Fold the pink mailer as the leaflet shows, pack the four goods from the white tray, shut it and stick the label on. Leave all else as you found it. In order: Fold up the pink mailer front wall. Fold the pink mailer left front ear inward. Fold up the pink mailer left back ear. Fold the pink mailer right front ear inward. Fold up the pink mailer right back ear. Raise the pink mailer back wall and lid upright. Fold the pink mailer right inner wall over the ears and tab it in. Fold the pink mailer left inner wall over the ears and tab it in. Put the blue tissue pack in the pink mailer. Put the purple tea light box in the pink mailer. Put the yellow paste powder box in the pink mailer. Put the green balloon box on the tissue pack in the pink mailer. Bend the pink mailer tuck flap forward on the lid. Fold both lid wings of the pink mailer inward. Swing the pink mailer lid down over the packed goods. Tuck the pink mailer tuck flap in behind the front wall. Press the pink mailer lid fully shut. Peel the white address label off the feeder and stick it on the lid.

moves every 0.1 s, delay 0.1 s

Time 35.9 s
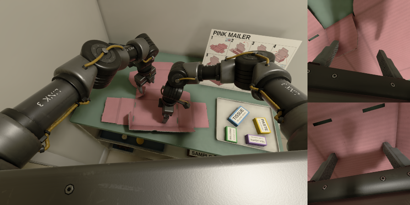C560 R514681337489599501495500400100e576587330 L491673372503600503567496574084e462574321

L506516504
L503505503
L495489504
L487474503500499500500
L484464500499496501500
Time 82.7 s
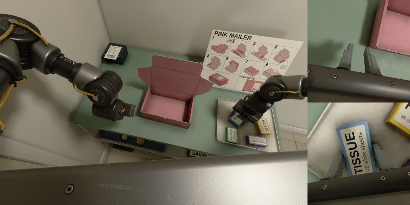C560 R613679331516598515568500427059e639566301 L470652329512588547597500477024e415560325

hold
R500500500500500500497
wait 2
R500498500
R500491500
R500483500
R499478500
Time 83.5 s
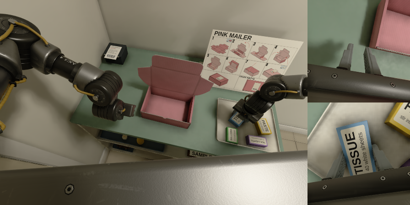C561 R613678331516598515568500427055e640565300 L470652329512588547597500477024e415560325

R498475499
R494469500500499500500e502482500
R485464501500497500500
R468471502500493500500
R452483502500489500500
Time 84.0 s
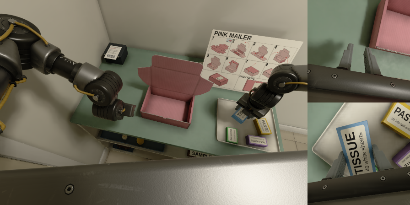C560 R610664331516598515569500428055e642557299 L470652329511588547597500477024e415560325

R443491503500487499500
R442493504500488499500e460500543
R441493505499488500500e453500542
R442493505499488500500e453499539
R442493505500488500500e451501535
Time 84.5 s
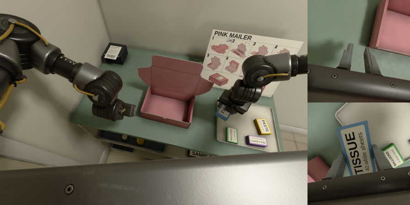C561 R584658332513597518582500443055e626557316 L470652329511588547597500477024e415560325

R442493505500488500500e449500532
R442493506500488500500e448498529
R441493507500488501500e445497524
R442494507500490501500
R442495506500491500500
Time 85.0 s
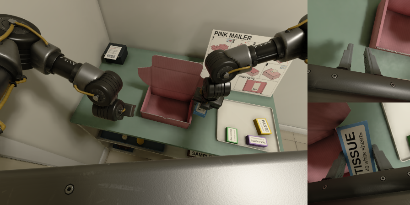C561 R555655335509597520592500461055e600556331 L470652329511588547597500477024e415561325

R442497507500493500500e441498514
R441498508500495500500e438490512
R441499509500496500500e439490508
R441499510500496500500e442496503
R442500509500497501500e447502499
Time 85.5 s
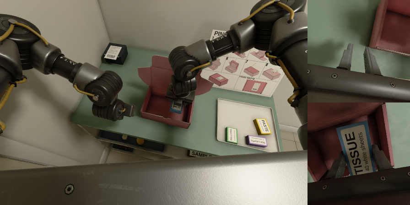C560 R526654338507598521596500472055e570554338 L471652329511588547597500477024e415561325

R445499508500497501500
R464500505
R485500502
hold
hold
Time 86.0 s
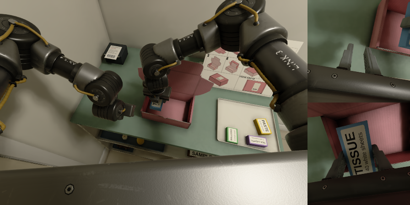C560 R505654341506598521597500475055e552555337 L471652329512588547597500477024e416561325

hold
hold
R500516501501499500500
R501532503
R502543503
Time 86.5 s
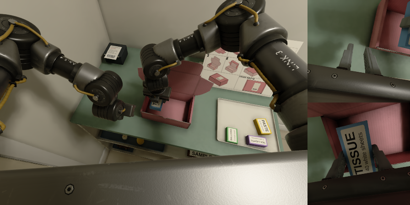C560 R505655342505598521597500476055e552556337 L471652329512588547597500477024e415561325

R501541503501500500500
R501537501 L500500500
R500531500
R500525499
R500520499500500500509
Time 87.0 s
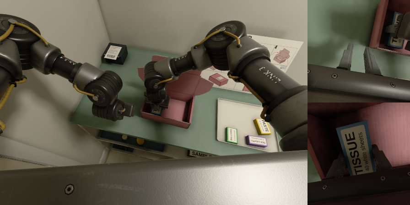C561 R506675343506597522597500476055e550570334 L470652329512588547597500477024e415561325

R500511500
hold
hold
R500497500
R500485500
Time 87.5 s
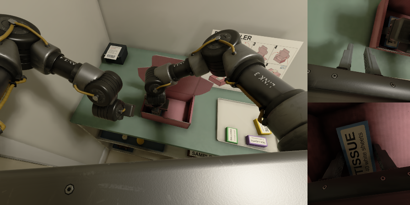C560 R506680342506597522597500476064e550575333 L470652329512588547597500477024e415561325

R500470500e503475507
R500459499
R500455497
R499454496
R502456495500500500534
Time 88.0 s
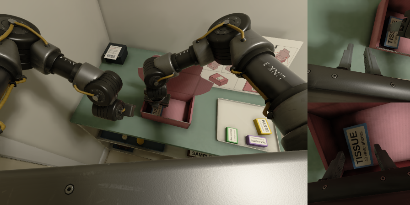C560 R506666342505597522597500476064e551564336 L470652329512588547597500477024e415560325

R520471489
R539489483
R552501479e541497502
R555503478
R555503478
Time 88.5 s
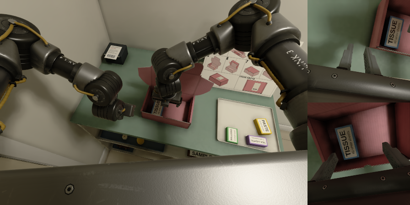C560 R518654336505597523597500476098e563555338 L471652329512588547597500476024e415561325

R553503478
R553503478500499499500
R554503478
R553503479e549502488
R554503479e553502483
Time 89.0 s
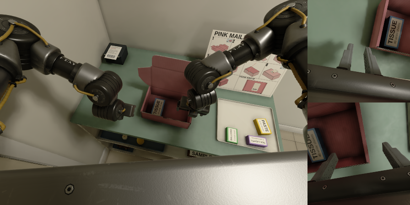C560 R545655326505597523597500477098e586556336 L471652329512588547597500477024e415561325

R554504480e560504477
R554504481e568508468
R554505482499499500500e575512454
R555506482e577512443
R555506483e573506435
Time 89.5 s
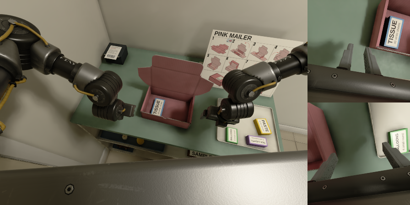C561 R571657316505597522597500478098e618559322 L471652329512588547597500477024e415561325

R555505483e566501428
R555505483501499500500e558496421
R554506482e549492420
R555506483
R554507483500499500500
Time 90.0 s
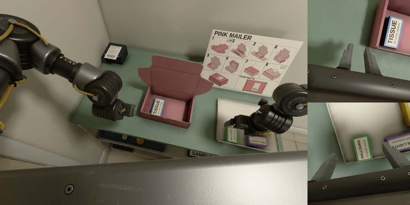C560 R599660308505597522598500478098e649559287 L470652329512588547597500477024e415560325

R555507483
R551507484
R534504490
R514502496
hold
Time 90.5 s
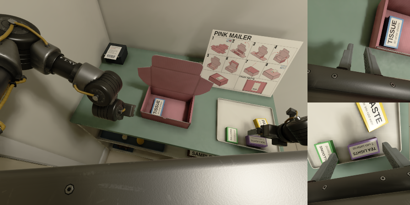C560 R623664301505597522598500479098e659554258 L470652329512588547597500477024e415561325

hold
hold
hold
hold
R499499499
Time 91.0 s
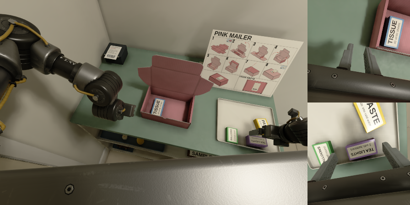C560 R624664301505597522598500479098e660554257 L470652329512588547597500477024e415561325

hold
hold
hold
R501513499500497500500
R502526498500494500500
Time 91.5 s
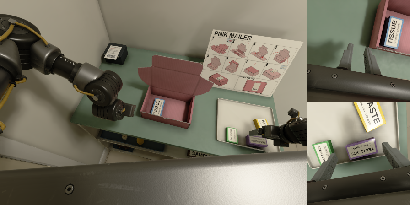C560 R623663301505597522598500479098e660554257 L470652329512588547597500477024e415561325

R502531498500495500500
R501527499500497500500
R500523500
R500520499e497512508
R500512499
